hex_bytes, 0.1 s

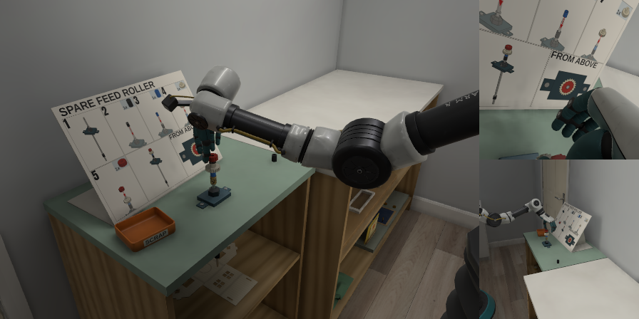R -91 399 808, 0 100 0, -33 0 94, 35, tips 20 24 124, 21 73 125, 4 73 125, -12 73 122, -27 76 110. Base. Camera 524, 0 46 89, 100 1 0

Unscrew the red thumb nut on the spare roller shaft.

7D67C28028008058389407F67EF7FD800800800800800800800800800800800800800800800
